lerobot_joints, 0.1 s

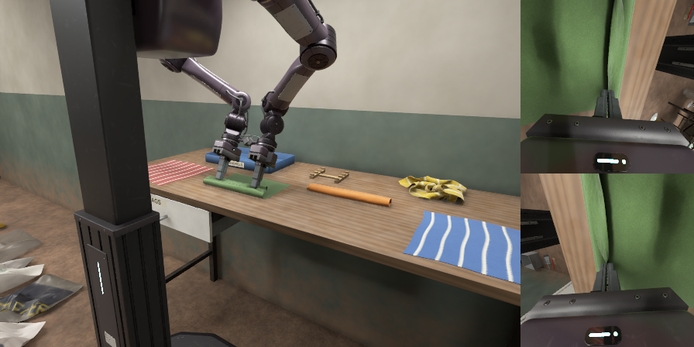R joints 61 13 -108 65 -73 6 54, 330 -77 880, -47 0 -88, 88 0 -47, 2. L joints 61 13 -109 65 -72 6 54, 332 80 880, -46 0 -89, -89 -1 46, 2. Torso joints 945. Base. Camera -459 -627 1202, 80 54 -28, 56 -83 0
{"right_j1.pos": 60.7, "right_j2.pos": 13.1, "right_j3.pos": -107.9, "right_j4.pos": 65.3, "right_j5.pos": -72.5, "right_j6.pos": 5.9, "right_j7.pos": 53.6, "right_grip.pos": 2, "left_j1.pos": 61.0, "left_j2.pos": 13.2, "left_j3.pos": -108.5, "left_j4.pos": 65.3, "left_j5.pos": -72.2, "left_j6.pos": 6.4, "left_j7.pos": 53.7, "left_grip.pos": 2, "t1.pos": 945.2, "forward.pos": 0.0, "left.pos": 0.0, "turn_left.pos": 0.0}

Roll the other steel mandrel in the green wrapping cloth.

{"right_j1.pos": 60.6, "right_j2.pos": 13.0, "right_j3.pos": -107.9, "right_j4.pos": 65.2, "right_j5.pos": -72.5, "right_j6.pos": 5.9, "right_j7.pos": 53.6, "right_grip.pos": 0, "left_j1.pos": 61.0, "left_j2.pos": 13.0, "left_j3.pos": -108.5, "left_j4.pos": 64.9, "left_j5.pos": -72.2, "left_j6.pos": 6.4, "left_j7.pos": 53.6, "left_grip.pos": 5, "t1.pos": 945.2, "forward.pos": 0.0, "left.pos": -0.2, "turn_left.pos": 0.0}
